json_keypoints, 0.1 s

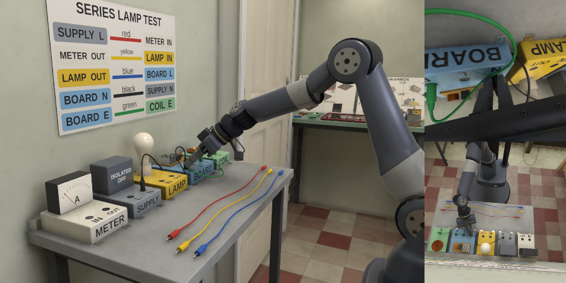R 688 -56 60, 69 26 -67, -35 94 0, 11. Base. Camera 156 805 356, 45 -86 -22, -89 -46 0
{"arm": {"points": [604.3, -87.4, 140.9, 692.9, -70.5, 60.4, 682.2, -41.9, 60.3]}, "base": [0.0, 0.0, 0.000]}

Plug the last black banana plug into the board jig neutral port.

{"arm": {"points": [604.1, -87.5, 142.1, 694.7, -75.9, 61.5, 680.1, -37.0, 61.4]}, "base": [0.0, 0.1, 0.000]}
